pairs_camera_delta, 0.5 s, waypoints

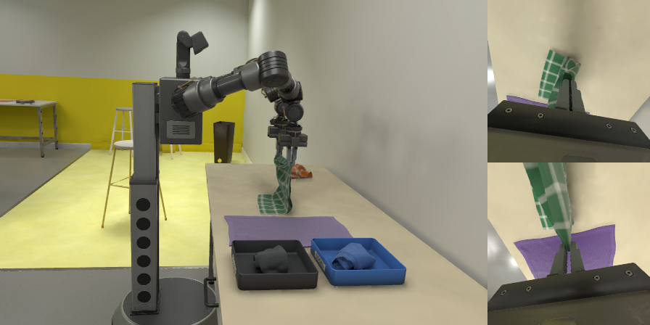R 191 4 1610, -5 98 22, 99 2 15, 8. L 162 -43 1814, -5 97 22, 99 2 15, 2. Base. Camera 1385, 5 -97 -22

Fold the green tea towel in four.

R: position x=+31 y=+38 z=+13 rotation rx=+0.1 ry=+0.1 rz=-0.3 grip=-4 | L: position x=+31 y=+37 z=+13 rotation rx=-0.1 ry=+0.1 rz=-0.3 grip=-2 | base forward=+0 left=+0 turn_left=+0.0
